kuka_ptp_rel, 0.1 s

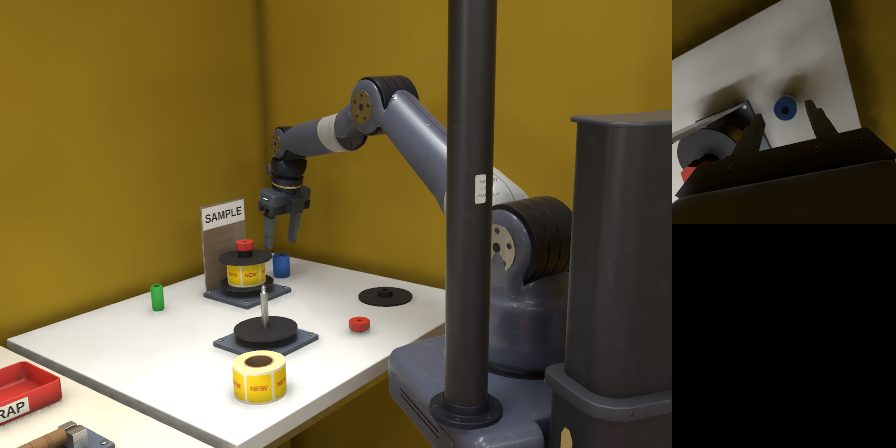R joints -16 67 34 3 67 -13, 724 207 85, 19 10 -98, 48 -88 0, 60. Torso joints 522. Camera -779 531 491, 93 -28 -24, -30 -96 -3

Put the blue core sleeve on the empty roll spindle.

PTP_REL {A1 -0.01, A2 0.41, A3 0.56, A4 0.02, A5 -0.97, A6 -0.05}
